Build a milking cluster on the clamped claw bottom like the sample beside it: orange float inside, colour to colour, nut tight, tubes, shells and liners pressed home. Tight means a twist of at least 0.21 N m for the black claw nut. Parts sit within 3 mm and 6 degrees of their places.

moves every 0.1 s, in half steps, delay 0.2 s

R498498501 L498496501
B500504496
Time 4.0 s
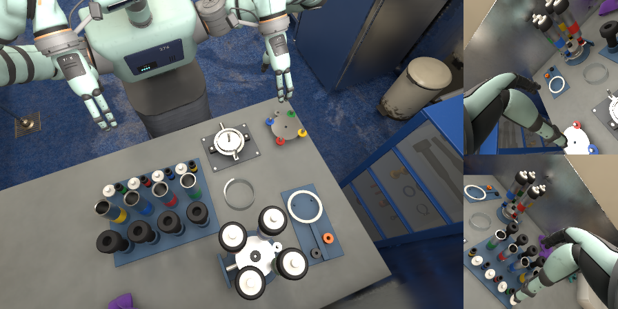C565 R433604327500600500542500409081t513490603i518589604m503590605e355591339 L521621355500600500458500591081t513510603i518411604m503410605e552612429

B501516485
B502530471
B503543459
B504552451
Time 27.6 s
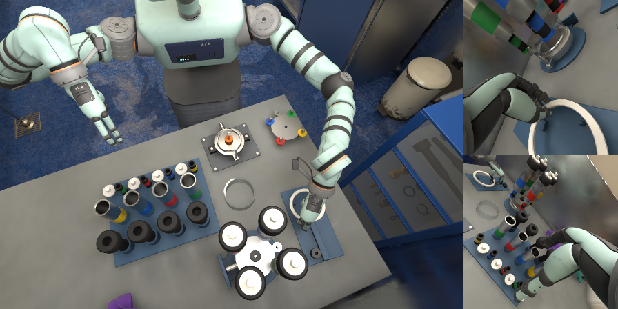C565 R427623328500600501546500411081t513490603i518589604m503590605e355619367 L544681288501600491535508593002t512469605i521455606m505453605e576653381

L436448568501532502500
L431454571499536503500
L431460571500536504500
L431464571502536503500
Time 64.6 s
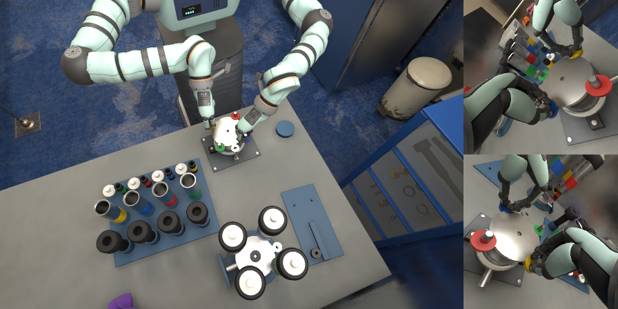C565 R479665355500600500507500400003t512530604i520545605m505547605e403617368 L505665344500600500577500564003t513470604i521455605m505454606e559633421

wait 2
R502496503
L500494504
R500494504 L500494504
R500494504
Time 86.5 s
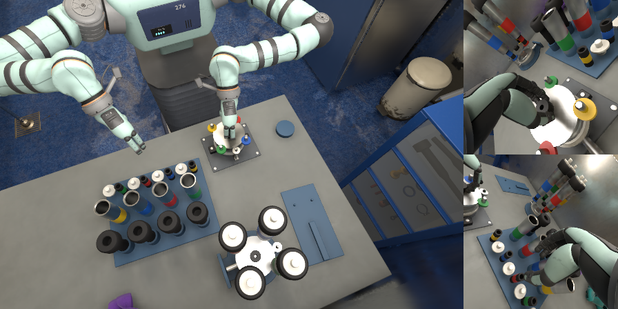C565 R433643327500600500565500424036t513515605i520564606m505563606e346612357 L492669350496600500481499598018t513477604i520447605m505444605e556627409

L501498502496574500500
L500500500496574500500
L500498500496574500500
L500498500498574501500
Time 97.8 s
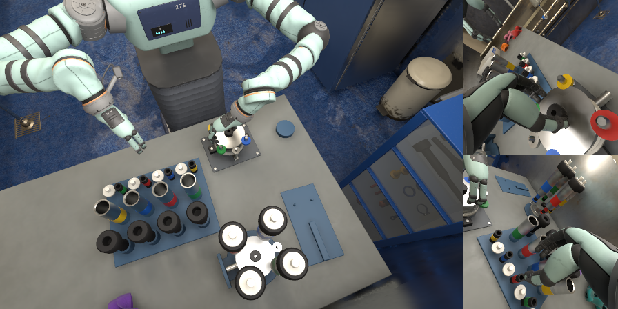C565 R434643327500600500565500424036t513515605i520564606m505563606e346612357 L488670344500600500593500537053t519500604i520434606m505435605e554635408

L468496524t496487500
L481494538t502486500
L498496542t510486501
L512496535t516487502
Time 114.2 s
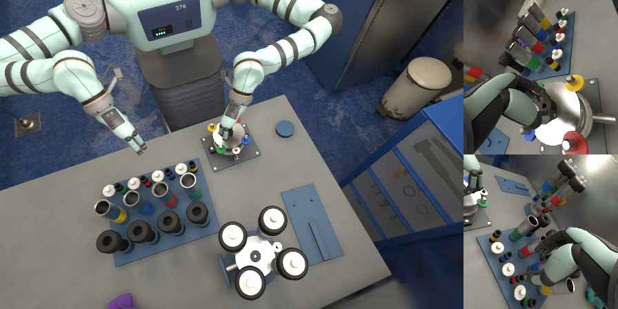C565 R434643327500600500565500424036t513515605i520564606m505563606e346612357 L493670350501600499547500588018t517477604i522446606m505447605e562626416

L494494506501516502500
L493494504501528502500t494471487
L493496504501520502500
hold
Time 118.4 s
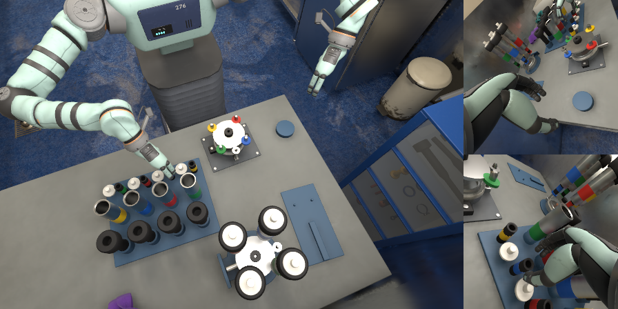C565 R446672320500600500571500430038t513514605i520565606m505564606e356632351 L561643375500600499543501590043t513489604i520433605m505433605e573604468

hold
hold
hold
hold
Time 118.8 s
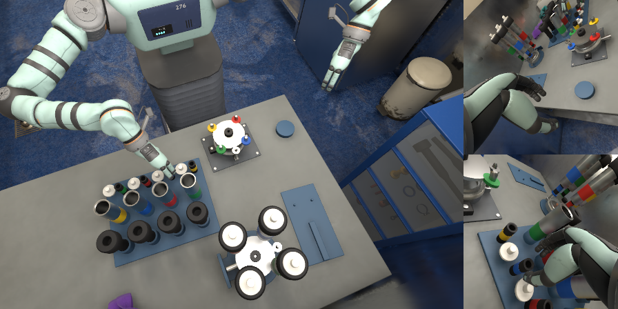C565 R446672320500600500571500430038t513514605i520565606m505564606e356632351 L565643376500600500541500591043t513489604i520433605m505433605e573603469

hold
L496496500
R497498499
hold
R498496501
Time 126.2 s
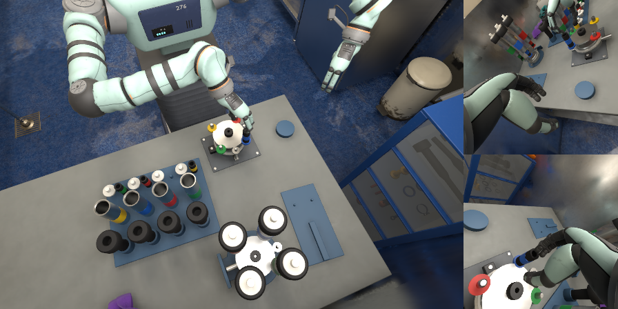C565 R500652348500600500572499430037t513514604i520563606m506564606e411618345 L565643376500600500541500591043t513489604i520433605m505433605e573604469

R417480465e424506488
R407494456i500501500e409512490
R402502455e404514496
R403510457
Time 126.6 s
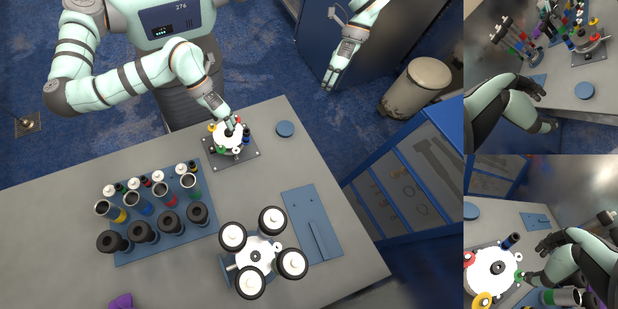C565 R484647341501600500572499430038t513514604i520564605m505564605e394617342 L564643376500600500541500591043t513489604i520433605m505433605e573603469

R403512457
R401518458
R404522459
R405526457
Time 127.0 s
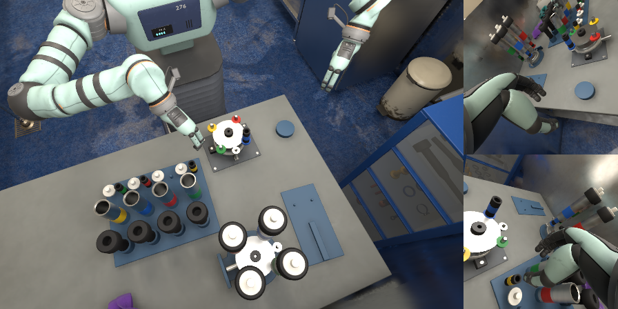C565 R460651329501600500572499430038t513514604i520565605m505564605e372621344 L564643376500600500541500591043t513489604i520433605m505433605e573603469

R405530457
R406536459
R413540462
R422548466
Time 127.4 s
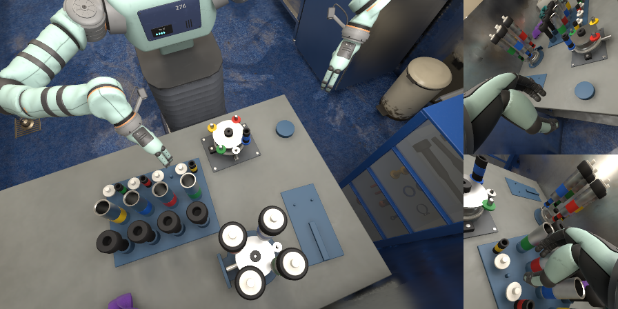C565 R442658321501600500572500430038t513514604i520565605m505564605e353624352 L564643376500600500541500591043t513489604i520433605m505433605e573603469

R438552472
R463548485
R485538495
R496520500
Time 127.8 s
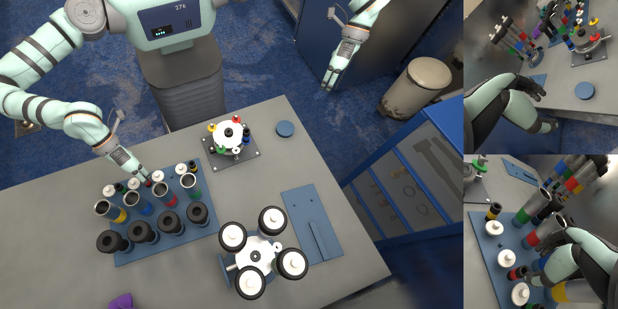C565 R429669315500600500572500430038t513514604i520565605m505564605e343627359 L564643376500600500541500591043t513489604i520433605m505433605e573604469

hold
hold
R500512500t500501500m500499500
R500526500500502500500t500505500i500496500m500495500
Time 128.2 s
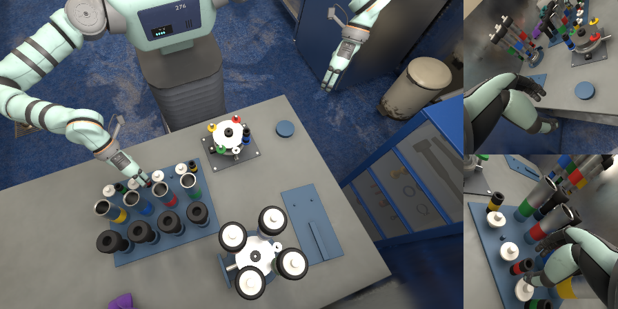C565 R429672314500600500572500430038t513514604i520565605m505564605e343628359 L564643376500600500541500591043t513489604i520433605m505433605e573603469

R499530503
R499524503t500504500i500496500m500495500
R499514503t500504500i500496500m500495500
Ri500496500m500495500
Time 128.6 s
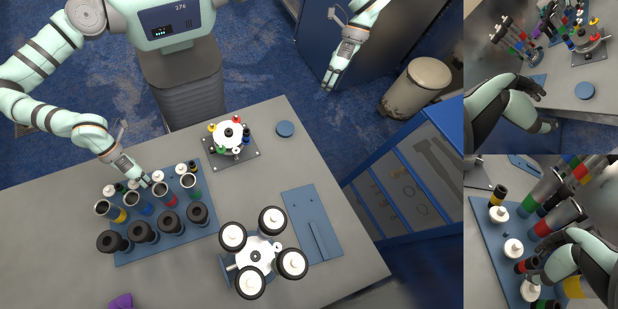C565 R429679314500600500571500430029t513518604i520561605m505559605e343632359 L564643376500600500541500591043t513489604i520433605m505433605e573604469

Rt500503500i500496500m500495500
R498496501t500504500i500496500m500495500
Ri500496500m500495500
Rt500504500i500496500m500494500
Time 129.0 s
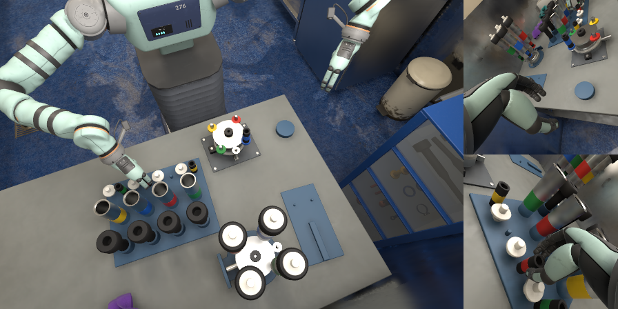C565 R429679314500600500571500430020t513522604i520556605m505553606e343632359 L564643376500600500541500591043t513489604i520433605m505433605e573603469

Rt500499500i500496500m500499499
Ri500496500m500500499
Ri500496500
R499494503t500504500i500500499m500498500
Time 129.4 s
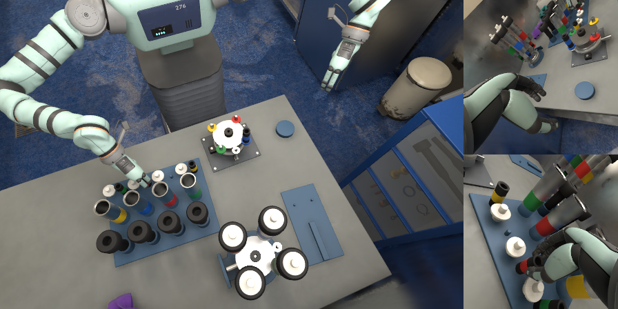C565 R429679314500600500571500430018t513521605i520552605m505552605e343632359 L564643376500600500541500591043t513489604i520433605m505433605e573604469

R499478503t500509498i500498499m500495498
R501456502t501510498
R512438511
R528426523500498500500i499496499
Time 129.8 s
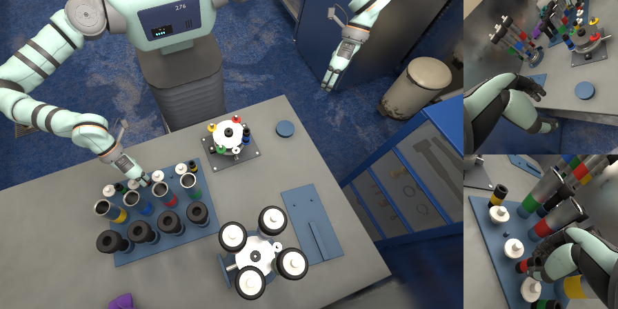C565 R429673315500600500571500430015t513523604i520552605m505551605e343630359 L564643376500600500541500591043t513489604i520433605m505433605e573603469

R548426536t500510498i499495499m500495498
R564432547500496500500
R576444554t501511497m500494498
R580454556500496500500t501513496i499494498m499493497
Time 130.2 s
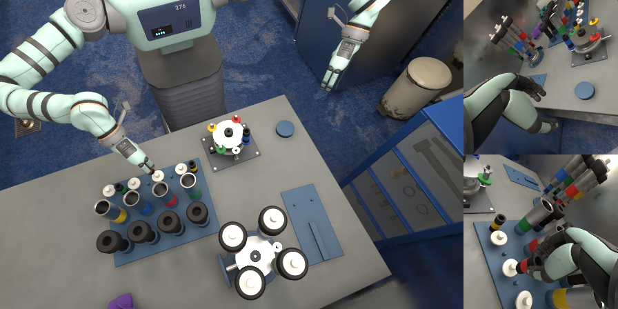C565 R441658323500600500573500431015t513524605i520551605m506551605e350624354 L564643376500600500541500591043t513489604i520433605m505433605e573604469

R582460560t501514496m499492497
R583466562t501514496i498493498
R586472562499496498500
R586478562
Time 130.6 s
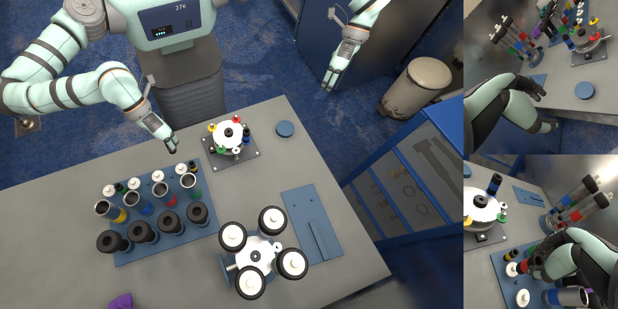C565 R460650336500600499574500432014t513524604i520551605m505551605e367620346 L564643376500600500541500591043t513489604i520433605m505433605e573603469

R586482562502496499500
R587486564502496499500e602492491
R587492564
R586500562499496498500
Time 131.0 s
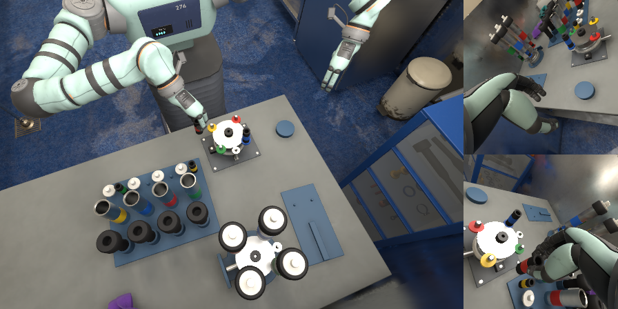C565 R477647348499600500575500434014t513524604i519551605m505550605e388616342 L565643376500600500541500591043t513489604i520433605m505433605e573603469

R579510559
R569520551501498497500
R544528534501498497500
R521530518
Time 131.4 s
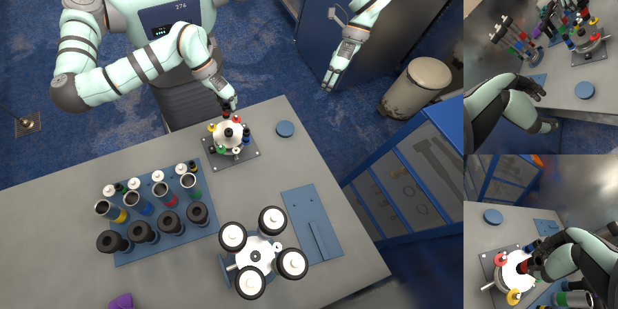C565 R495650361499600499577500436014t513524604i519551605m505550605e409615345 L565643376500600500541500591043t513489604i520433605m505433605e573603469

R506518506t500512496m500494497
R499504503t500509498i500495498m500495498
hold
hold
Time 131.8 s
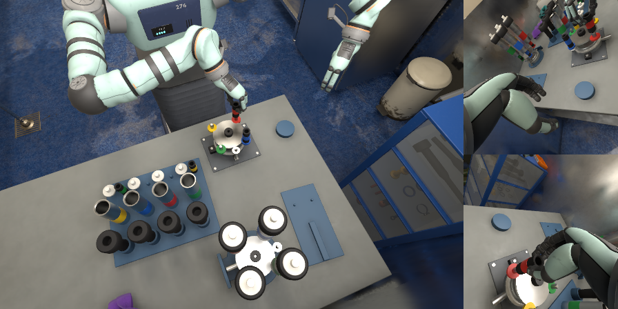C565 R498655363500600500577500436014t513524604i520551605m505550605e413618346 L564643376500600500541500591043t513489604i520433605m505433605e573603469

R497498499503500498500t501511497
R497502499506500499500
R497512499
R498522501
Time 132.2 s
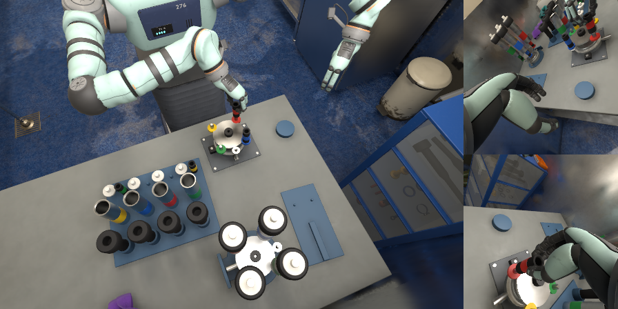C565 R498655363501600502577501436014t513524604i520551605m505550605e412619345 L565643376500600500541500591043t513489604i520433605m505433605e573603469

R497524502
R497518502
R497510502
hold
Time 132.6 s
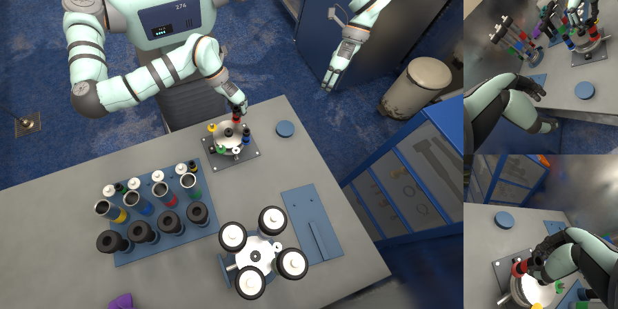C565 R498660363501600502577501436014t513524604i520551605m505551605e412622345 L565643376500600500541500591043t513489604i520433605m505433605e573603469

Ri498495498
Rt501512496i498494498m500493497
Rt501510498i499495499m500495498
R498498501t500503499i500498499m500498499
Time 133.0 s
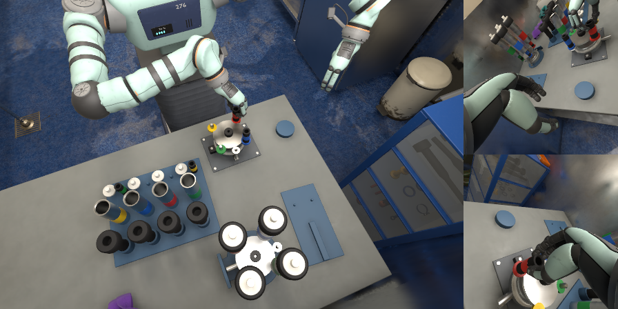C565 R498661363501600502577501436014t513524604i520551605m505550605e412623345 L565643376500600500541500591043t513489604i520433605m505433605e573603469

R497496499t500499500i501500500m500501500
Rt500499500i500502500m500502500
R497494502t500499500i500502500m500502500
R497480502t500498500i500503500m500503500
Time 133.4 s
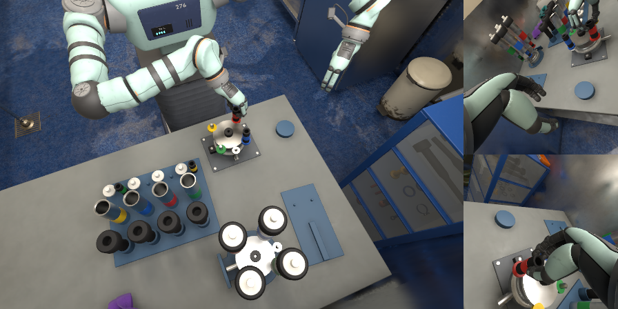C565 R498660363501600502577501436017t513522604i521552605m505552605e412622345 L565643376500600500541500591043t513489604i520433605m505433605e573603469

R495466503t500495500i500507500m500507500
R484470512497500499500t500491500i500511500m500512500
R476482522t500493500
R476498522498500501500t500496500
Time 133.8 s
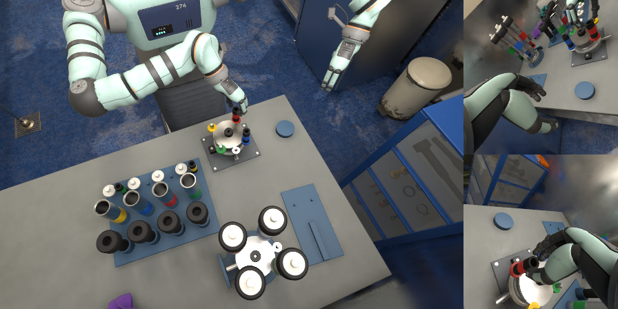C565 R496655365501600501577500436033t512516605i520561605m505561605e411619345 L565643376500600500541500591043t513489604i520433605m505433605e573603469

R479512515e496512498
R488520507498500501500m501500500e499522498
R495526503
R495528503
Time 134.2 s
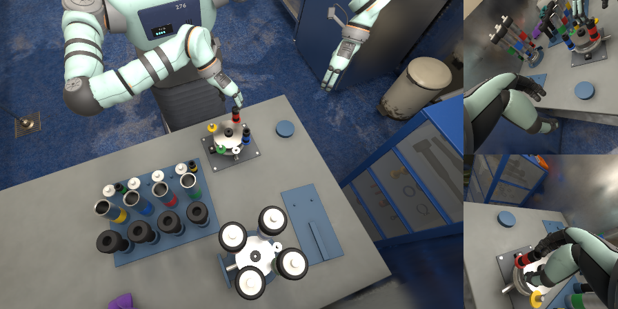C565 R494656367502600499577498436039t512514604i521565605m505566605e410619345 L564643376500600500541500591043t513489604i520433605m505433605e573604469

R495526503i499499501
Ri499498501m500497501
hold
R497520502i499497501
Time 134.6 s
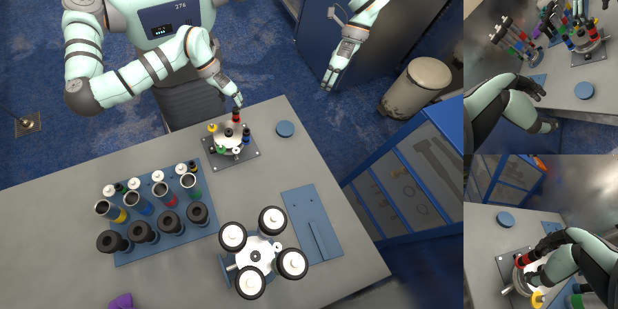C565 R494657367504600498577496436041t512514604i521567605m505567604e410620345 L564643376500600500541500591043t513489604i520433605m505433605e573604469

R495502503i499496501m501496502
R494478501m501495502
R485462495i499496500
R474454488i500500499m500499499
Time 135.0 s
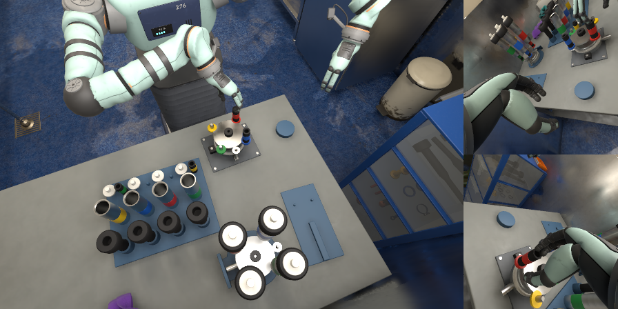C565 R493654367501600499577499436037t512514604i520563606m506564606e410618345 L565643376500600500541500591043t513489604i520433605m505433605e573604469

R452462471i500502500m499502499
R430474456501502502500
R419488445i500501500
R414496441500502500500e403520499
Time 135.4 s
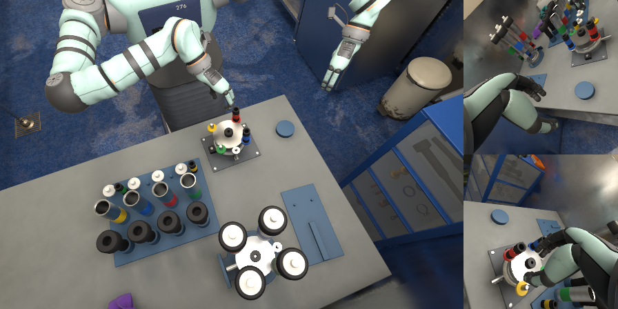C565 R484648361501600500577499436038t512514605i520564606m505564606e398613343 L564643376500600500541500591043t513489604i520433605m505433605e573603469

R414500441498504501500e402526505
R415506442
R413510443501502502500
R412510442500504500500
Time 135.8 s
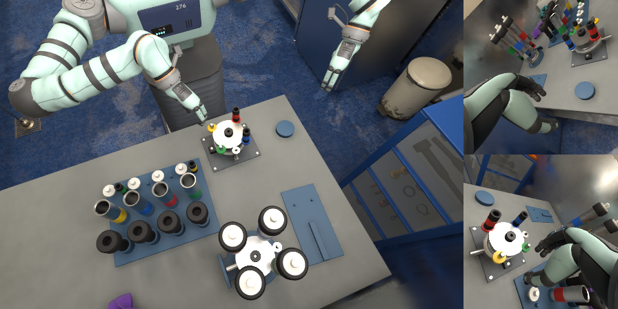C565 R465648347500600500576499435038t512514605i520564605m505565606e376617344 L564643376500600500541500591043t513489604i520433605m505433605e573603469

R415512442
R415516442
R415520442501502502500
R416520444501504502500
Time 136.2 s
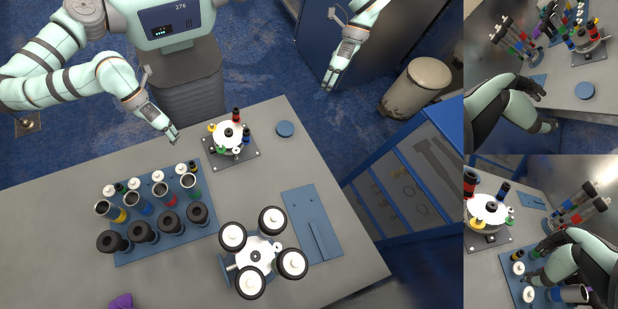C565 R447651334501600500575499433038t512514605i520564605m505565606e355620351 L564643376500600500541500591043t513489604i520433605m505433605e573603469

R416522444498504501500
R416526444
R419530445500502500500
R422534447500504500500
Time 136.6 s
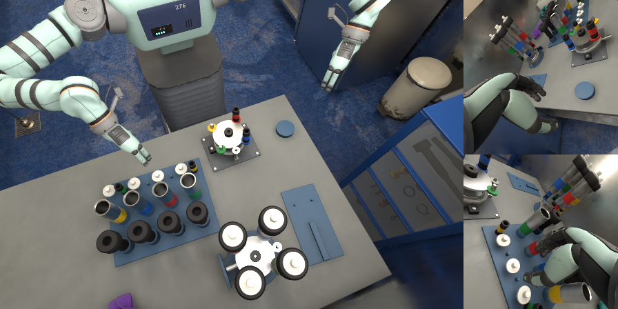C565 R428657321500600500573500432038t512514605i520564605m505565606e341620361 L564643376500600500541500591043t513489604i520433605m505433605e573603469

R428540453
R440546460
R464544475498502501500
R482538490
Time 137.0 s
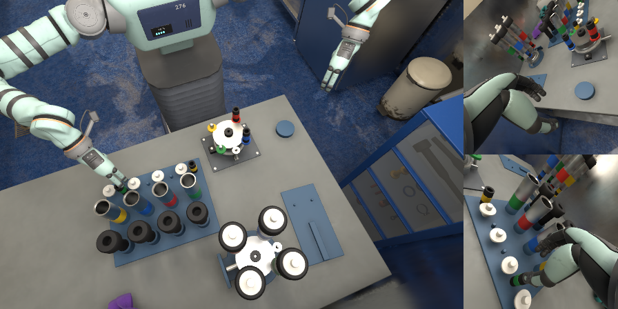C565 R412668309501600500572500431038t512514605i520564605m505565606e334621367 L564643376500600500541500591043t513489604i520433605m505433605e573603469

R494520499
R499504503
hold
hold
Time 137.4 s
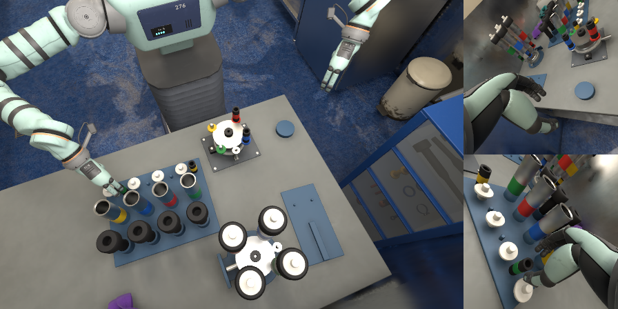C565 R411672308500600500572500430038t512514605i520564605m505565606e334623367 L564643376500600500541500591043t513489604i520433605m505433605e573603469

R501512502t500503500i500497500m500497500
R501528502t500505500i500495500m500494500
R499530503t500505500i500495500
R499524503501500502500t500505500i500495500m500494500
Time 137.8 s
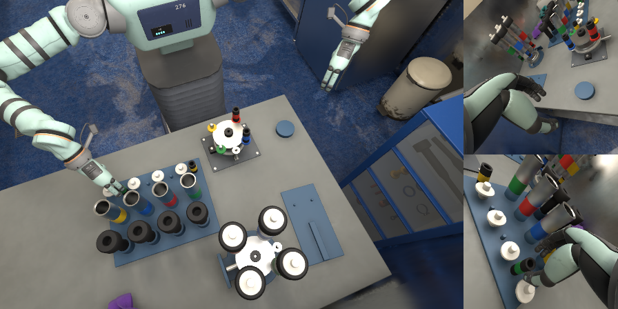C565 R411675308500600500571500430034t513516605i520562605m505562606e334625367 L564643376500600500541500591043t513489604i520433605m505433605e573603469

R499512503t500504500i500495500m500494500
R499502503500500500500t500504500i500495500m500494500
Rt500505500i500495500m500494500
Rt500505500i500495500m500494500
